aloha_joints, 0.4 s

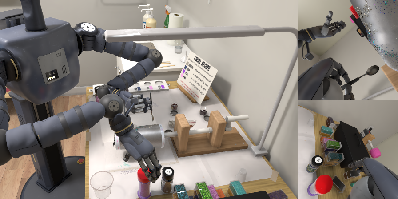R joints 79 31 -78 97 48 -82 60, 615 -100 191, 1 -6 -100, 100 6 0, 96, tips 15 -12 123, 21 106 124, 4 106 125, -13 107 122, -28 104 102. L joints 68 38 -108 133 -40 -103 10, 497 146 245, 79 61 9, -60 79 -11, 0, tips 17 -34 106, 19 -54 108, 6 -44 66, -10 -41 59, -22 -41 53. Torso joints 660. Base. Camera 921 -548 811, -45 70 -56, 83 56 3
[1.192, 0.659, -1.883, 2.324, -0.703, -1.798, 0.177, 0.00, 0.017, -0.034, 0.106, 0.019, -0.054, 0.108, 0.006, -0.044, 0.066, -0.010, -0.041, 0.059, -0.022, -0.041, 0.053, 1.381, 0.538, -1.359, 1.687, 0.830, -1.424, 1.047, 1.00, 0.015, -0.012, 0.123, 0.021, 0.106, 0.124, 0.004, 0.106, 0.125, -0.013, 0.107, 0.122, -0.028, 0.104, 0.102, 0.660, 0.000, 0.000, 0.000]

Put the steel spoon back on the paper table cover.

[1.062, 0.918, -1.731, 2.373, -0.672, -1.769, 0.604, 0.00, 0.017, -0.037, 0.105, 0.020, -0.050, 0.105, 0.006, -0.044, 0.066, -0.011, -0.042, 0.059, -0.021, -0.041, 0.053, 1.382, 0.537, -1.359, 1.687, 0.830, -1.425, 1.048, 1.00, 0.015, -0.012, 0.123, 0.021, 0.106, 0.124, 0.004, 0.106, 0.125, -0.013, 0.107, 0.122, -0.028, 0.104, 0.102, 0.660, 0.000, 0.000, 0.000]
